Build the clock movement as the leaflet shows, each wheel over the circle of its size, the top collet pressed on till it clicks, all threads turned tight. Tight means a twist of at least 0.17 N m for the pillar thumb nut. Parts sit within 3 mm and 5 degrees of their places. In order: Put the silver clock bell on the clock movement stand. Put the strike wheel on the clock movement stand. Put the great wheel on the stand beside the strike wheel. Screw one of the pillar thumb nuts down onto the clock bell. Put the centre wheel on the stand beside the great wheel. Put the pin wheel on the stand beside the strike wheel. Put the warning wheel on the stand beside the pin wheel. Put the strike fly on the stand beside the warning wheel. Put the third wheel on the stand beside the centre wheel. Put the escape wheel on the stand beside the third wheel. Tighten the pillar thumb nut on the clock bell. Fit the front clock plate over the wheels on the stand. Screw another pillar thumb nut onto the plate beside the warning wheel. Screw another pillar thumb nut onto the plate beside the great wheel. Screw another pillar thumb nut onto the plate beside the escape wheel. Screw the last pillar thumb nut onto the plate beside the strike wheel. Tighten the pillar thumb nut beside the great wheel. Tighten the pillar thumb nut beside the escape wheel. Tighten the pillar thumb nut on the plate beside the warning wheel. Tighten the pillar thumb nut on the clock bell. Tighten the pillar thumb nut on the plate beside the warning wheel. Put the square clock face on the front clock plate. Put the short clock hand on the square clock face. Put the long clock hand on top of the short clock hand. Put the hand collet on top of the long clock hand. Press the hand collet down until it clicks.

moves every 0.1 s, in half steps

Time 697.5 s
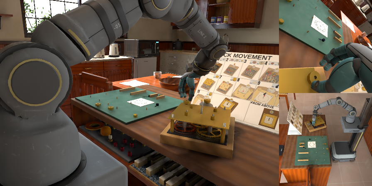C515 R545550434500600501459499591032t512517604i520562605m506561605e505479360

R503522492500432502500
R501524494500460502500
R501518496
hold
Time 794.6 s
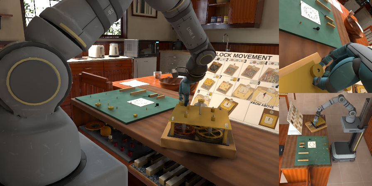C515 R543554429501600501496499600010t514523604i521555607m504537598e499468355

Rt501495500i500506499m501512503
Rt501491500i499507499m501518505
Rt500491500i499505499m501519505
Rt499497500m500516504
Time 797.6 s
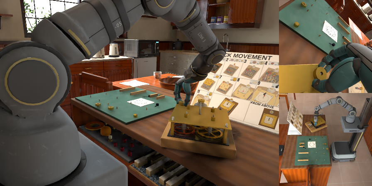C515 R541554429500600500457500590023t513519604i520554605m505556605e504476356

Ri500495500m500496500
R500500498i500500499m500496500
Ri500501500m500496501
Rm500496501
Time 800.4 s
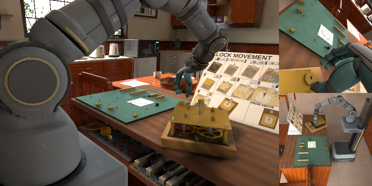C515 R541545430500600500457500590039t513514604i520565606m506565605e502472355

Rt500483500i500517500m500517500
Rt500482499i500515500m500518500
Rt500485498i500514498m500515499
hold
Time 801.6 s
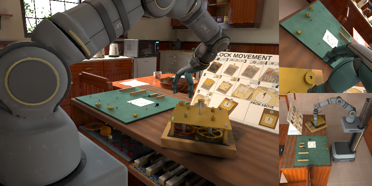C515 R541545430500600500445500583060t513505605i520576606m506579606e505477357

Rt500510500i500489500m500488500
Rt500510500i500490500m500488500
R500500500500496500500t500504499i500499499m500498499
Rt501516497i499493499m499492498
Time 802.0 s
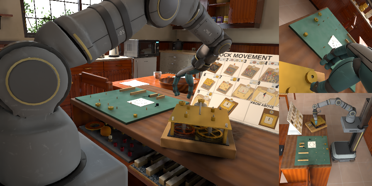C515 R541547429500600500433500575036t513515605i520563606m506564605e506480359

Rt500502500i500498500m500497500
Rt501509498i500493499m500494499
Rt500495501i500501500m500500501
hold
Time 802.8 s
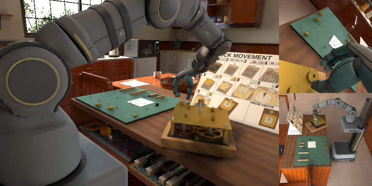C515 R541549429500600500433500574031t513518605i520562605m505561605e507481359

R500532500
R500530500
R500526500
R500518500
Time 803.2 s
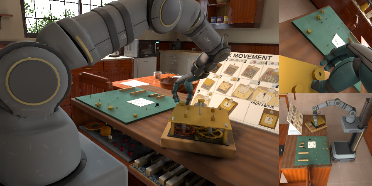C515 R541553429500600500433500574031t513518605i520562605m505561605e508483360

hold
hold
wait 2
R500498498500494500500
R500498498500486500500
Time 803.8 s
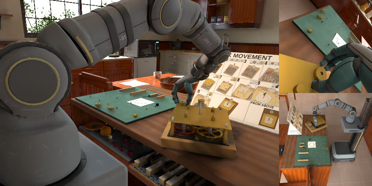C515 R541554429500600500433500574031t513518605i520562605m505561605e508484360

R500498498500476500500
R500500500500470500500
R500500500500470500500
R502500500500472500500
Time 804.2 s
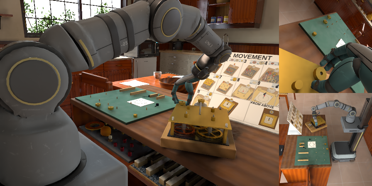C515 R541554430500600500423500564031t513518605i520562605m505561605e509488362

hold
R500500498500490500500
hold
hold
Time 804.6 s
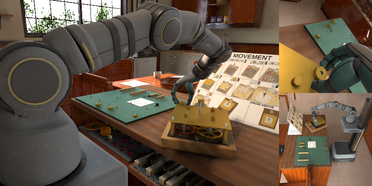C515 R541554429500600500418500558031t513518605i520562605m505561605e509492364

hold
R500498500t500504500i500498500m500497500
Rt500506500i500496500m500495500
Rm500495500
Rt500505500i500496500m500495500
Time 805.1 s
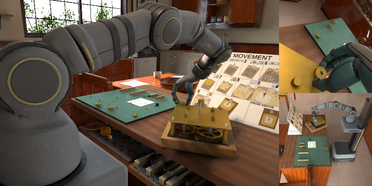C515 R541554429500600500418500557024t513521605i520558605m505557605e509492364

Rt500500499i500496501m500495500
Rm500495500
Ri500495500m500495500
Ri500493500m500500499
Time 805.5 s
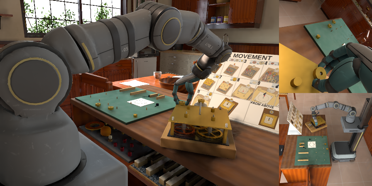C515 R540554430500600500418500557021t513520604i520554606m505552606e509492364

Ri500498499m500499499
Rt501513497i499493498m500494497
Rt502523493i498489495m500488495
Rt502521494i499490496m500490496
R502498498500502498500t502522493i498488496m499489496
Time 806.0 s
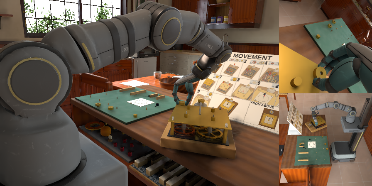C515 R541554430500600500418500558017t513523604i520553605m506551605e509492364

R500498498500508498500
R500498498500514500500
R500498500500520500500m500490495
R502498500500524500500
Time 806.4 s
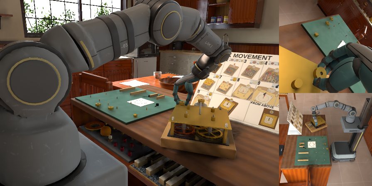C515 R541554430500600500423500563016t512523604i520553606m505551605e509489362

R502500500500526500500
R502498498500526500500
R500498498500526500500
R500498498500526500500t504522492
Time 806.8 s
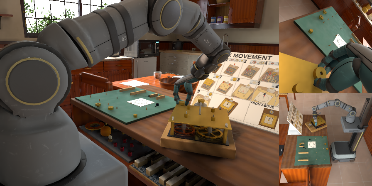C515 R541554430500600500432500574016t511523604i520553606m505550605e508484360

R500498498500526500500t505523491i498487495
R500500498500526500500
R500498500500524500500t506526489i498486494m499488494
R500498500500518500500t508529487i497484493m499486493
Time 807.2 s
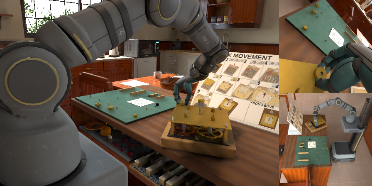C515 R541554429500600500443500582015t509524604i520552605m505551605e507480358

Rt509530487
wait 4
Rt511530486
hold
hold
R500496502500506500500
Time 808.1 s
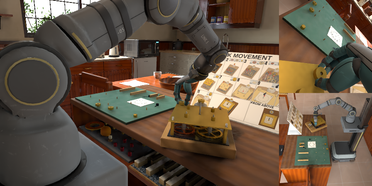C515 R541554430500600500445500584015t510524604i519552605m505550605e506479358

R500496500500510500500
R500496500500516500500
R500498500500520500500
R500498500500524500500
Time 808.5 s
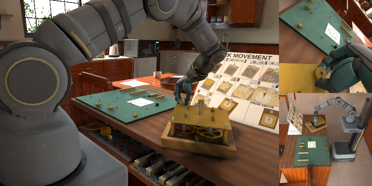C515 R541554430500600500451500587015t509524604i519552605m505550605e506477357

R500498500500524500500t512530486
R500498500500520500500
hold
R498498500500508500500
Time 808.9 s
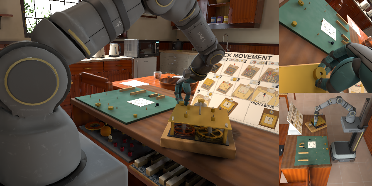C515 R541554430500600500460500592014t509524604i519552605m505550605e504475356

R498498500500506500500t514531485
R498498500500506500500
R498498500500506500500
hold
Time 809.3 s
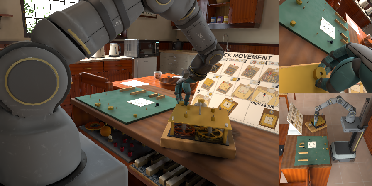C515 R541554430500600500463500593014t509524604i519552605m505550605e504474356

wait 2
Rt512524491i499488496m499490495
Rt505509498i500496499m500496499
Rt500499500i500501500m500501500
R498498500500502500500t500499500
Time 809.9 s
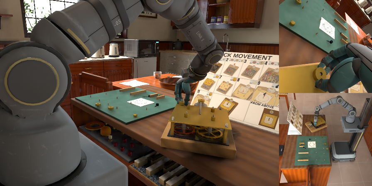C515 R541554430500600500463500593016t508523604i520552605m505551605e504474356

Rt501499500i499502500m500502500
Rt502499500i499503500m500502500
Rt502496500i500506500m500507500
Rt504493500i500508500m500510500
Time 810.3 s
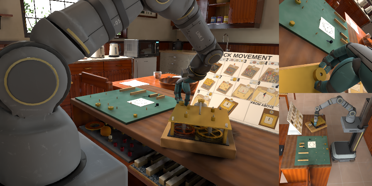C515 R540554430500600500464500593024t508519604i519557605m505555605e504474356

Rt505493500i501507500
Rt504497500
R502496500
R500478500t500501500
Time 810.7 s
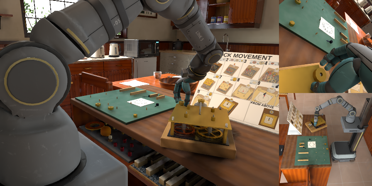C515 R541554430500600500464500593035t513515604i520562605m505562605e504474355

R496458501
R476432513500502500500
R450422527500504500500
R415444547500508500500
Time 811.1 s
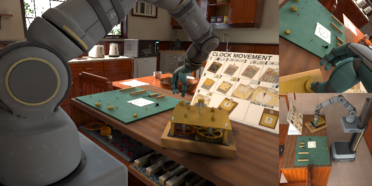C515 R536544432500600500465500594035t512515604i520562605m505562605e500470355

R384480563500510500500
R365512574500512500500
R358528579500512500500e443480534
R356532579500512500500e444488541
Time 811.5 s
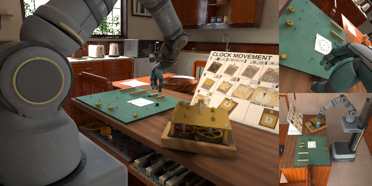C515 R518544442500600499470501596035t512515604i520562605m505562605e492465358

R356534579500512500500e443496545
R356534577502512500500e443504549
R356536577502514500500e438510552
R356536577502514500500
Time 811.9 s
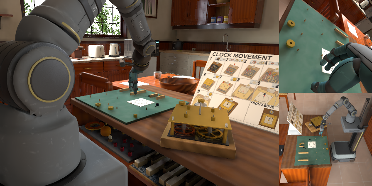C515 R493551456500600500478500598035t512515604i520562605m505562605e482465366

R356534579500512500500
R356534579500512500500
R356534579500512498500
R360534576502512498500
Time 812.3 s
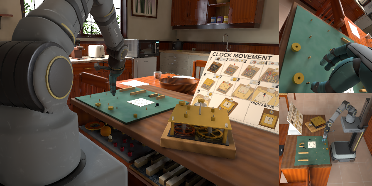C515 R470556469500600499485501599035t512515604i520562605m505562605e470469376

R369532571502512498500
R400536553
R435540533502506500500
R470532516
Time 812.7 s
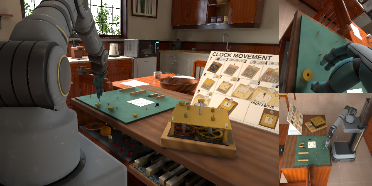C515 R454562478501600500489500599035t512515604i520562605m505562605e457477383

hold
hold
hold
hold
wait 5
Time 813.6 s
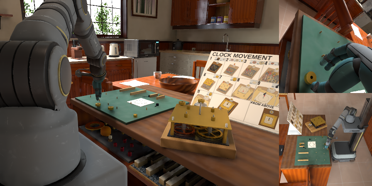C515 R453564478501600500490500599035t512515604i520562605m505562605e456479384

R504512499t500498500i500503500m500503500
R504524499
R504536499
R502536500
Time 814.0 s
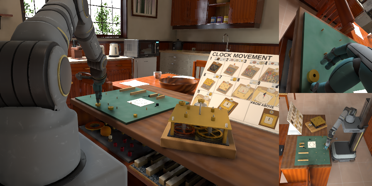C515 R454568478501600500490500599039t512514604i520565605m505565605e456480385

R502536500
R502530500
R502520498
hold
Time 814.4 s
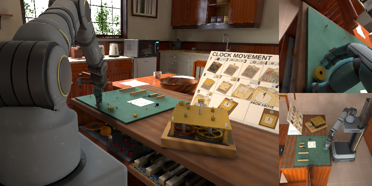C515 R454573478501600500490500599039t512514604i520565605m505565605e457483386

hold
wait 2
Rt500504500i500495500m500495500
hold
Rt500504500
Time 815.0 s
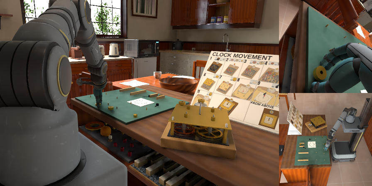C515 R454573478501600500490500599034t512516604i520562605m505562605e457483386

Rt500504500i500496500m500495500
Ri500496500m500495500
Rt500503500i500496500
Rt500503500i500496500m500495500
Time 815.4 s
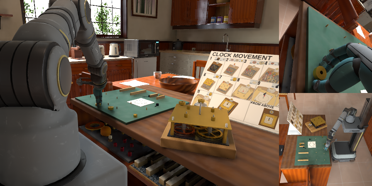C515 R454573478501600500490500599026t512519604i520558605m505557605e457483386

Ri500496500m501495500
Rt500503500i500496500m501495500
Rt500503500i500496500m500495500
Rt500499500i500501500m500495500
